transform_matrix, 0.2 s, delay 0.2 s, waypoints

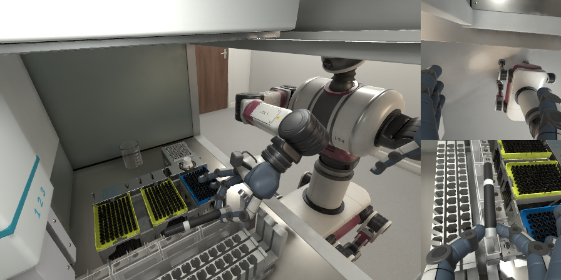R 735 119 129, 68 -19 -71, -11 -98 15, 12, tips 0 -16 144, 23 88 140, 0 14 146, -23 85 142. L 415 325 199, 0 0 -100, 0 -100 0, 126, tips 0 76 145, 23 -74 147, 0 -74 147, -23 -74 147. Camera 898 372 475, -42 -77 -49, -87 49 -3
right matrix: 0.728 -0.114 0.676 0.735 0.020 -0.982 -0.186 0.119 0.685 0.149 -0.713 0.129; gripper: 0.012; thumb: 0.000 -0.016 0.144; index: 0.023 0.088 0.140; middle: 0.000 0.014 0.146; ring: -0.023 0.085 0.142
left matrix: 1.000 -0.001 0.001 0.415 -0.001 -1.000 -0.001 0.325 0.001 0.001 -1.000 0.199; gripper: 0.126; thumb: 0.000 0.076 0.145; index: 0.023 -0.074 0.147; middle: 0.000 -0.074 0.147; ring: -0.023 -0.074 0.147

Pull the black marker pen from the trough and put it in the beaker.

right matrix: 0.728 -0.113 0.676 0.735 0.020 -0.982 -0.186 0.119 0.685 0.149 -0.713 0.138; gripper: 0.000; thumb: 0.000 -0.004 0.140; index: 0.023 0.081 0.144; middle: 0.000 -0.002 0.139; ring: -0.023 0.088 0.139
left matrix: 1.000 0.000 0.001 0.415 0.000 -1.000 0.000 0.325 0.001 0.000 -1.000 0.199
